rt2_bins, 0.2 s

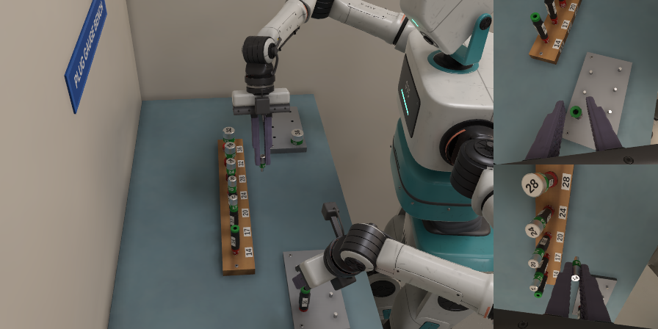R 459 26 173, -6 33 -94, -99 -16 1, 13. L 350 324 114, 28 -42 -86, -83 -55 0, 34. Base. Camera 416 1013 991, 6 -76 -65, -100 -8 0

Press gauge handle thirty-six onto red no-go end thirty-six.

0 135 165 129 129 128 104 255 128 128 128 128 128 128 187 128 128 128
